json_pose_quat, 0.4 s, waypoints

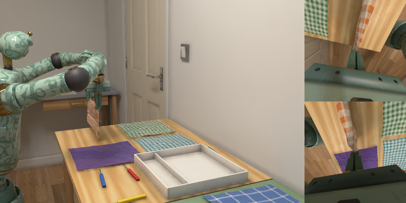R 527 -127 176, 0 0 -100, 100 1 0, 2. L 525 88 177, -1 0 -100, -100 -1 1, 2. Base. Camera 199 -1601 521, 37 90 -21, 92 -38 -1
{"right": {"position": [0.527, -0.127, 0.176], "rotation": [0.003, -0.704, -0.710, 0.000], "gripper": 0.002}, "left": {"position": [0.525, 0.088, 0.177], "rotation": [0.003, 0.711, -0.703, -0.003], "gripper": 0.002}, "base": [0.000, 0.000, 0.000]}

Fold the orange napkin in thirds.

{"right": {"position": [0.517, -0.127, 0.171], "gripper": 0.004}, "left": {"position": [0.515, 0.088, 0.172], "gripper": 0.004}}
